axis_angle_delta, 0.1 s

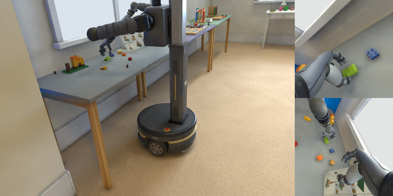R 466 -222 972, 0 0 -100, 70 71 0, 46, tips 15 16 124, 23 77 126, 6 77 125, -10 40 66, -21 40 59. L 523 44 809, 0 0 -100, -99 -13 0, 46, tips 15 -16 124, 24 -77 125, 6 -77 125, -10 -40 66, -21 -39 60. Base. Camera -611 1527 1266, 41 -80 -44, -90 -43 -6

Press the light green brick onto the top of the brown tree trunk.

right position: 0.0 0.0 0.0; thumb: 0.0 0.0 0.0; index: 0.0 0.0 0.0; middle: 0.0 0.0 0.0; ring: 0.0 0.0 0.0; little: 0.0 0.0 0.0
left position: 0.0 0.0 0.0; gripper: 4.6; thumb: 0.0 0.0 0.0; index: 0.0 0.0 0.0; middle: 0.0 0.0 0.0; ring: 0.0 0.0 0.0; little: 0.0 0.0 -0.1
base: 0.0 0.0 0.0
